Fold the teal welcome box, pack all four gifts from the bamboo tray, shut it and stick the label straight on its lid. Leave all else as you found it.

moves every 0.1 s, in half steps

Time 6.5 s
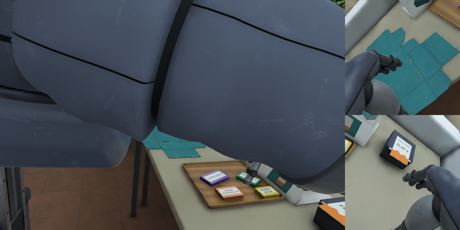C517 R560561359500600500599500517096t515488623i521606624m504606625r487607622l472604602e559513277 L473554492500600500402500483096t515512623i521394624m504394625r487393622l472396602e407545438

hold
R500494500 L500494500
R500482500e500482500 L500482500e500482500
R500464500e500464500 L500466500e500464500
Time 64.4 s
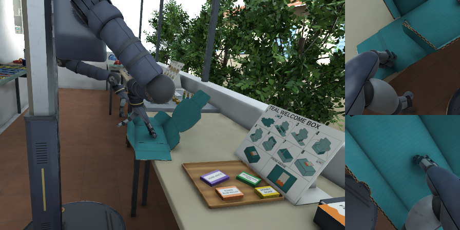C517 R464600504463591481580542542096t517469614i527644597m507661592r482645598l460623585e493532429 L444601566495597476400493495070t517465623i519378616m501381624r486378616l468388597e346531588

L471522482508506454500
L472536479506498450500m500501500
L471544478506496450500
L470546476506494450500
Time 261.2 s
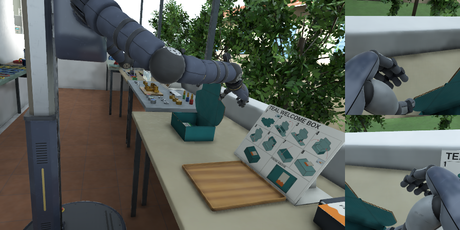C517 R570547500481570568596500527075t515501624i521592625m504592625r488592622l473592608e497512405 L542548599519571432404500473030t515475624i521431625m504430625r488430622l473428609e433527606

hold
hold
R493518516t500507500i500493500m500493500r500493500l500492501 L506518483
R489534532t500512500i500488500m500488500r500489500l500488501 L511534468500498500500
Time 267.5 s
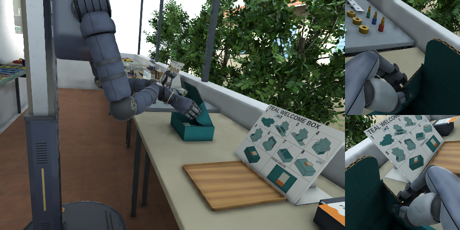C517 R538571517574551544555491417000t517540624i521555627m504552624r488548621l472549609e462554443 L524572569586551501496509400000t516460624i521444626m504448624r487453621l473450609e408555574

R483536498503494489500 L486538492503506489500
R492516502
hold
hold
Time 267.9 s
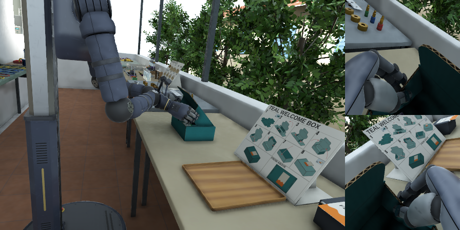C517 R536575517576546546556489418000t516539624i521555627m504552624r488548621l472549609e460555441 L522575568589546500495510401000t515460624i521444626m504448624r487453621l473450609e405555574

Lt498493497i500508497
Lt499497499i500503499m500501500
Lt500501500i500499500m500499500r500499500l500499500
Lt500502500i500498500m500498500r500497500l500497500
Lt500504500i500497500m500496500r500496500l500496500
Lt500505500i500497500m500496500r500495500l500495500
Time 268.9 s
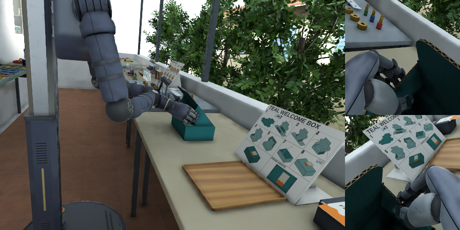C517 R536575517576546546556489418000t516539624i521554627m504552624r488548621l472549609e460555441 L522576568588547500494510401021t515469624i521433626m504435625r487437622l473435609e405555574

Li500502499m500502501r500499500
Li500504499
Li500505500
L500500500i500505500
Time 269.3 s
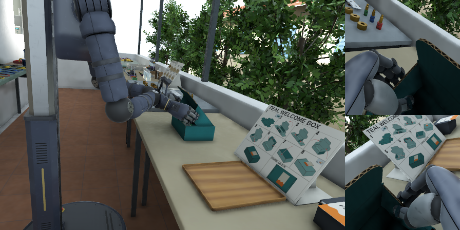C517 R536575517576546546556489418000t516539624i521554627m504552624r488548621l472549609e460555441 L522576568588547500494510401022t516471624i521432625m504435626r487435622l473433609e405555574

Li500506500
hold
L498500501
L483496503i499505499
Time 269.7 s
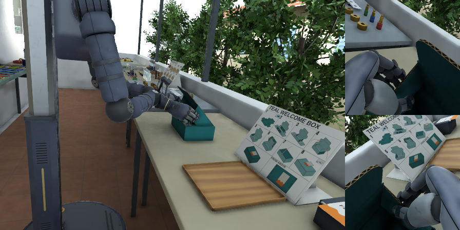C517 R536575517576546546556489418000t516539624i521554627m504552624r488548621l472549609e460555441 L522576568588547500494510401021t516471624i521434626m504436626r487435622l473433609e405555574

L465492507
L450488501i500505499e457498518
L442486499501502502500e450494522
L446480522501514506500i500502499e444480555
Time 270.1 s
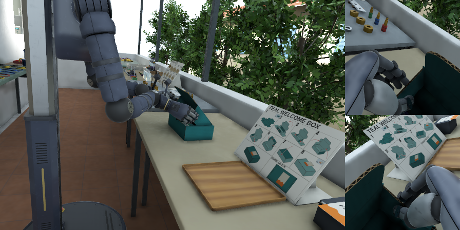C517 R536575517576546546556489418000t515539624i520553626m504552624r488548621l472549609e460555441 L512574568588547499493510401018t516471624i521439625m504436626r487435622l473433609e396555578

L457474553503526512500i500498500e444458595
L476470570503536517500i500496501e459436621
L496470569504542519500e482420624
L521472552505544520500
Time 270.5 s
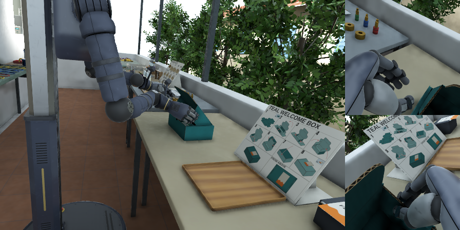C517 R536575517576546546556489418000t515538624i520553626m504552624r488548621l472549609e460555441 L506568580580557480468510406020t516471624i521436625m504436626r487435622l473433609e388543600

L539476535503544521500
L551480524503544521500
L554482522504544523500
L557482518504544523500
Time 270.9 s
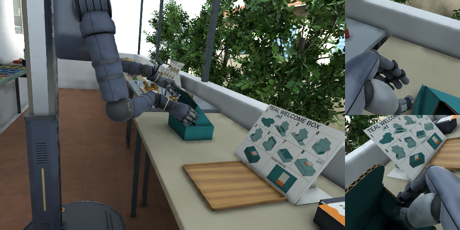C517 R536575517576546546556490418000t515538624i520553626m504552624r488548621l472549609e460555441 L515564585559569458439505421020t516471624i521436626m504436626r487435622l473433609e397527617

L558482517503542521500
L560482512503542521500
L561482506505544520500
L565484485505544520500
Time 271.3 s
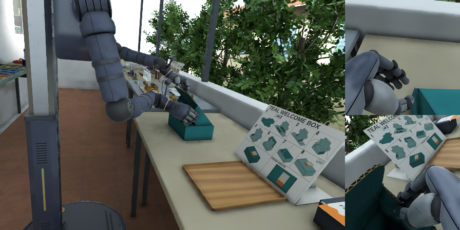C517 R536575517576546546556490418000t515538624i520553626m504552624r488548621l472549609e460555441 L525561587536576447419497441020t516471624i521436626m504436626r487435622l473433609e414512624

L569490460503542521500
L568494433503540521500
L564496419504538519500e609486448
L553502416504532514500e599492443
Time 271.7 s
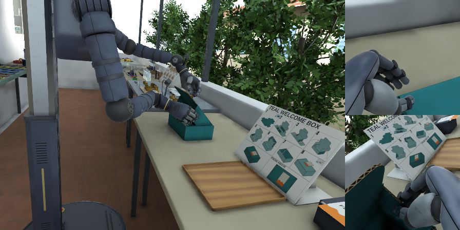C517 R536575517576546546556490418000t515538624i520553626m504552624r488548621l472549609e460555441 L539560575504581442406484471020t516471624i521436626m504436626r487435622l473433609e437506617

L541508419503526510500
L521518428501514506500
L503522441
L487526457
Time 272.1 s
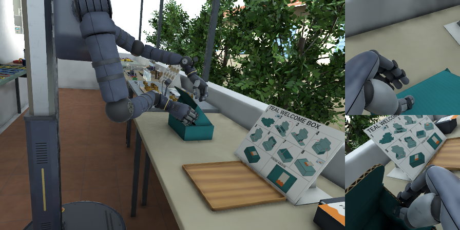C517 R536575517576546546556490418000t515538624i520553626m504552624r488548621l472549609e460555441 L544562561493582443404479482020t516471624i521436626m504436626r487435622l473433609e448508608

L482524473
L489514488500500500500
L495506496
Rt498513496
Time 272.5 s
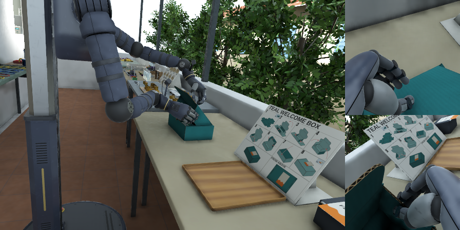C517 R536575517576546546556490418000t515538624i520553626m504552624r488548621l472549609e460555441 L542566555493582443404479482020t516471624i521436626m504436626r487435622l473433609e447509608

hold
Rt498510497i500491497
Rt500503499i500497499 L493500504500496500500
Rt500499500i500501500m500501500r500501500l500501500 L488500507500494500500
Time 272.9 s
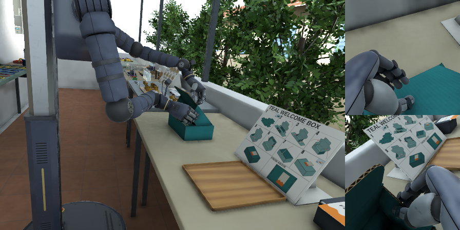C517 R536575517576546546556490418000t516537625i521553626m504551624r488548621l472549609e460555441 L541566556494582443404479481020t516471624i521436626m504436626r487435622l473433609e447509608

Rt500498499i499502500m500503500r500503500l500503500 L483502507500492500500
Rt500497499i499504500m500504500r500504500l500504500 L483500507500492500500
Rt500496499i499505500m500505500r500505500l500505500 L490500506500494500500
Rt499489500i500518498m500512501r500516501l499514500 L497500502
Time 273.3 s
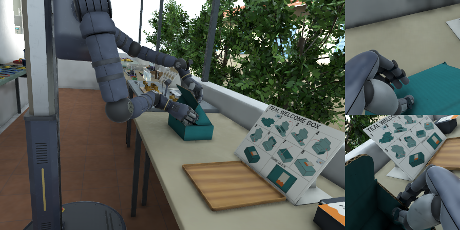C517 R536576517575547546557489418008t516533624i520555627m504557623r488554621l472554609e460555441 L538566557497582443405479476019t516470624i521436626m504436626r487435622l473433609e443509611

Rt499491500i501519497l499514500
R497498499t500496500i501512497m500507501l500511500 Lt499501501
R482492489i501502500l501506500
R465486479i500497502m500501501r500501500
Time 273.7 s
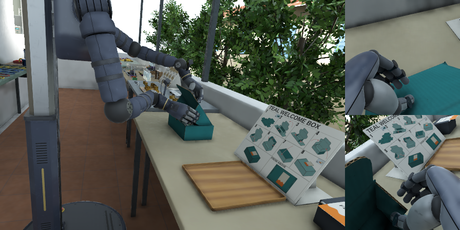C517 R533575516575547546557490418026t515527624i521569625m504566625r488567622l472568609e459555440 L538566557496582443405479476019t516470624i521436626m504436626r487435622l473433609e443509611

R450484474t500500501i500497501e480502465
R446482471496498498500e482500462 Lt499502500
R454474460484492493500 Lt498503500
R466466450471484489500
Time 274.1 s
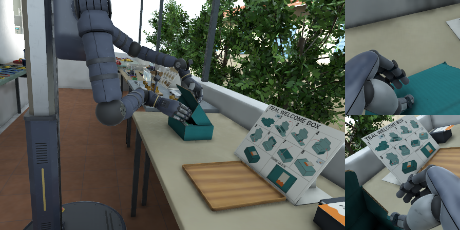C517 R523570508575548546560481422025t515527625i521567626m504567625r488567622l472569609e455555431 L538566557496582443405479476019t515470624i521436626m504436626r487435622l473433609e443509611

R477460449463478489500
R483458454461478488500
R484454477460478486500e525472448 Lt499503501
R484452500459478485500e530476469
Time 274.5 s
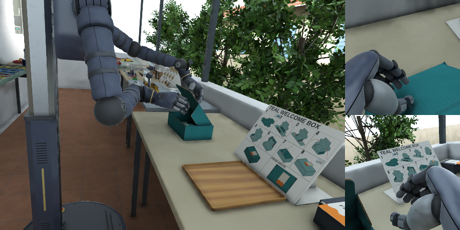C517 R519561501572555543568455442025t515527625i521567626m504567625r488567622l472569609e459549416 L538566557496582443405479476020t514471624i521436626m504436626r487435622l473433609e443509611

R484452516460476486500e529484486
R481452527460476486500e528490496
R481450532460478486500e528492505
R482452533461478485500e531490510
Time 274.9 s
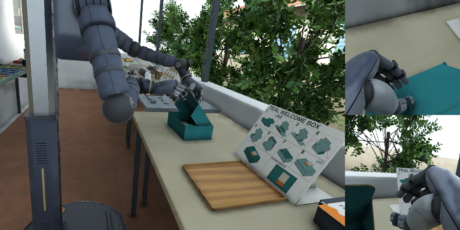C517 R515550506571560537570435471025t515527625i521567626m504567625r488567622l472569609e465547415 L538566557496582443405479476021t515471625i521436626m504436626r487435622l473433609e443509611

R484458540460476486500
R485462546460476486500
R490470559460476486500 Lt500501500
R494480570460476486500
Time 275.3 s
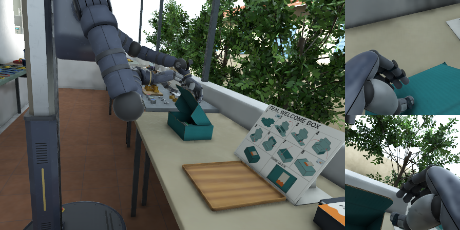C517 R512543517571563531565424505025t515527625i521567626m504567625r488567622l472569609e471546420 L538566557496582443405479476020t515471625i521436626m504436626r487435622l473433609e443509611

R497484578460478486500e541496559
R496488581463478489500e541494566
R496500585474484492500e528500572 Lt500501500
R497508583485490495500e513506574
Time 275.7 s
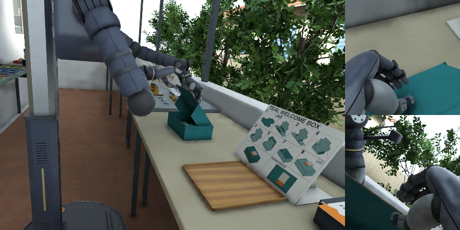C517 R512542535573564525557424530025t515527625i521567626m504567625r488567622l472569609e479545434 L538566557496582443405479476020t515471625i521436626m504436626r487435622l473433609e443509611

R498508552e502504547
hold
hold
R500498496
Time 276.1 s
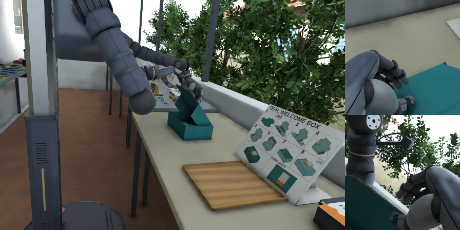C517 R512543539573564525556424532025t515527625i521567626m504567625r488567622l472569609e479546440 L538566557496582443405479476020t515471624i521436626m504436626r487435622l473433609e443509611

Lt499501500
hold
R506506503498500501500
R518516508499500503500
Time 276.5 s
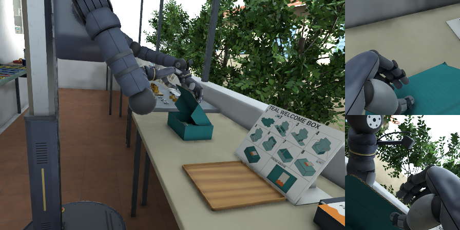C517 R513544539572565525557424533025t515527625i521567626m504567625r488567622l472569609e479546440 L538566557496582443405479476020t515471624i521436626m504436626r487435622l473433609e443509611

R527522510499500503500
R529526511499498503500
R529526511499498503500 Lt500501500
R529526511499500503500
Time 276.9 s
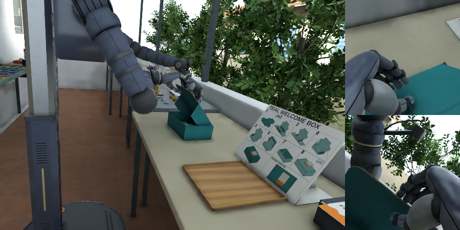C517 R519549542571566525558426533025t515527625i521567626m504567625r488567622l472569609e480545441 L538566557496582443405479476020t515471624i521436626m504436626r487435622l473433609e443509611

R521518509499500503500 Lt500500499
R509508504 Lt501500500
R503502501
Lt500500501
hold
Rt500506500i500494500m500495500r500495500l500495500
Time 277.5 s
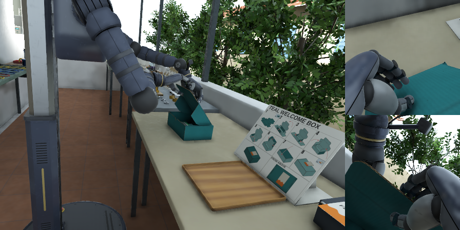C517 R521551543570567525559426534025t515527625i521567626m504567625r488567622l472569609e481545441 L538566557496582443405479476019t515470624i521436626m504436626r487435622l473433609e443509611

hold
Rt500506500i500494500m500494500r500495500l500495500 Lt499501500
Rt500506500i500494500m500494500r500494500l500495500 Lt499502500
Rt500505500i500494500m500494500r500495500l500495500
